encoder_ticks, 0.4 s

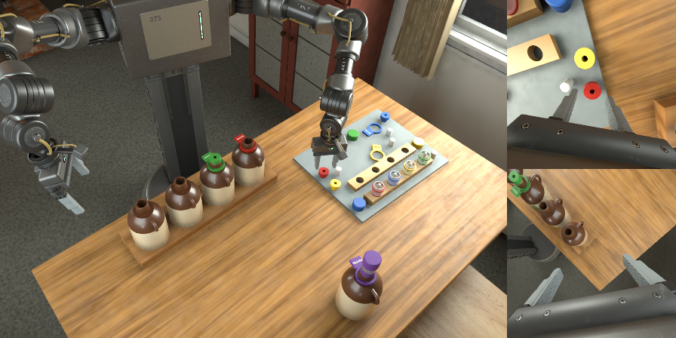R joints 127 39 -132 73 -70 42 -132, 602 -394 389, 6 25 -97, 97 -26 0, 110. L joints 91 40 -123 88 -58 2 -58, 536 364 74, 0 0 -100, -28 -96 0, 51. Torso joints 759. Base. Camera 1370 -266 1234, -60 26 -76, 39 92 0
3494,2489,543,2879,1255,2530,550,110,3083,2505,649,3047,1392,2069,1385,51,759,0,0,2048

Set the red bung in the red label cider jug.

3493,2488,542,2877,1255,2530,550,110,3056,2495,647,3023,1412,2062,1376,51,759,0,0,2048
